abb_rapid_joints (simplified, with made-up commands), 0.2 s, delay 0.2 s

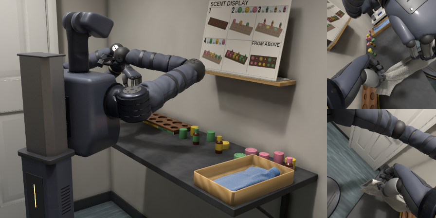R joints 104 13 -78 115 92 -64 27, 330 127 1003, 0 0 -100, 17 99 0, 1, tips 17 43 122, 22 59 125, 4 59 125, -12 56 122, -27 57 109. L joints 90 41 -68 95 118 -84 -41, 482 101 1002, 0 0 -100, 17 99 0, 1, tips 16 -42 123, 21 -59 126, 3 -57 125, -13 -52 121, -28 -54 109. Torso joints 572. Base. Camera -876 -916 1342, 83 51 -24, 52 -85 1
T_ROB_R: MoveAbsJ [103.6,12.8,-78.3,114.9,92.3,-64.1,27.3], v10, fine, tool0;
T_ROB_R: g_MoveTo 1.2;
T_ROB_R: Set_thumb [16.6,43.1,122.0];
T_ROB_R: Set_index [21.7,59.1,124.9];
T_ROB_R: Set_middle [4.0,59.4,124.6];
T_ROB_R: Set_ring [-12.4,55.8,122.2];
T_ROB_R: Set_little [-27.3,56.8,109.0];
T_ROB_L: MoveAbsJ [90.2,40.5,-68.2,95.0,117.6,-84.2,-41.0], v10, fine, tool0;
T_ROB_L: g_MoveTo 0.9;
T_ROB_L: Set_thumb [15.7,-41.8,122.5];
T_ROB_L: Set_index [20.7,-58.8,125.8];
T_ROB_L: Set_middle [3.3,-56.8,124.9];
T_ROB_L: Set_ring [-12.7,-52.2,121.5];
T_ROB_L: Set_little [-28.1,-54.0,109.4];
Set_torso [571.5];
Set_base [0.0,0.0,0.0];

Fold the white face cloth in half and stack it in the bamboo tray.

T_ROB_R: MoveAbsJ [103.6,12.7,-78.4,114.9,92.3,-64.0,27.3], v10, fine, tool0;
T_ROB_R: g_MoveTo 0.0;
T_ROB_R: Set_thumb [16.8,56.7,116.0];
T_ROB_R: Set_index [20.8,48.5,121.0];
T_ROB_R: Set_middle [3.7,56.8,123.4];
T_ROB_R: Set_ring [-12.3,55.2,122.0];
T_ROB_R: Set_little [-27.2,56.8,109.0];
T_ROB_L: g_MoveTo 0.0;
T_ROB_L: Set_thumb [17.1,-57.8,115.6];
T_ROB_L: Set_index [20.8,-46.6,121.5];
T_ROB_L: Set_middle [4.2,-52.1,123.2];
T_ROB_L: Set_little [-28.0,-53.9,109.4];
